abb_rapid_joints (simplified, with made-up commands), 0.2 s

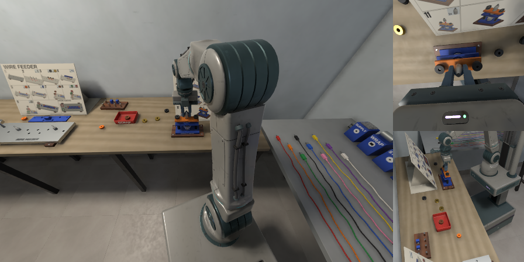R joints -2 11 -2 104 0 66 18, 502 -2 128, 0 0 -100, -31 -95 0, 21. Torso joints 344. Camera -1 123 555, 64 -23 -73, -33 -94 0
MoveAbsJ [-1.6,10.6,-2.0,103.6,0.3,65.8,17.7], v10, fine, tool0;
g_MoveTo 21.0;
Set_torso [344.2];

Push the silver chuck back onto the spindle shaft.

MoveAbsJ [-1.6,10.9,-2.0,104.2,0.3,65.0,17.7], v30, fine, tool0;
g_MoveTo 0.1;
